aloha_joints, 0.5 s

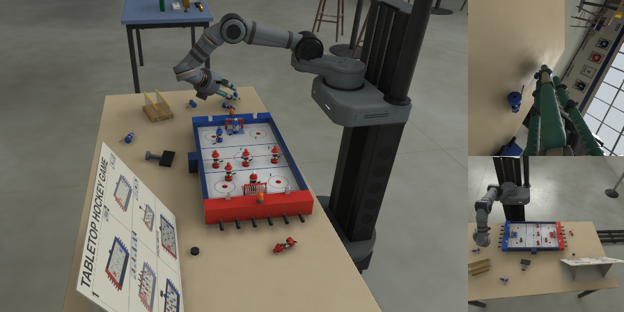R joints 39 -34 68 72 -66 108 -28, 432 -278 35, -69 -46 -56, 24 -87 42, 32. Torso joints 704. Base. Camera 723 1248 739, -16 -82 -55, -98 19 1
[0.683, -0.588, 1.185, 1.259, -1.151, 1.885, -0.483, 0.25, 0.704, 0.000, 0.000, 0.000]

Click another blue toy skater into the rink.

[0.676, -0.579, 1.139, 1.282, -1.169, 1.918, -0.512, 0.18, 0.704, 0.000, 0.000, 0.000]
